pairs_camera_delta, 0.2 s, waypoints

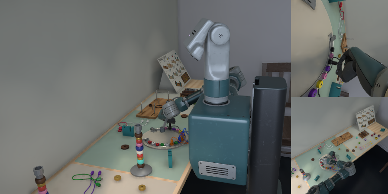R 141 139 1617, 52 43 74, -75 -19 64, 0, tips 18 40 106, 20 49 107, 7 45 63, -11 43 56, -22 42 51. Base. Camera 699, -6 -95 -32

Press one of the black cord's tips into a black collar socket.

position x=+2 y=+11 z=+2 rotation rx=-0.6 ry=+0.2 rz=-0.6 grip=+1 thumb thumb_x=+4 thumb_y=+25 thumb_z=-19 index index_x=+6 index_y=-22 index_z=-20 middle middle_x=+0 middle_y=+0 middle_z=+0 ring ring_x=+0 ring_y=+0 ring_z=+0 little little_x=+1 little_y=+0 little_z=+1 | base forward=+0 left=+0 turn_left=-0.1
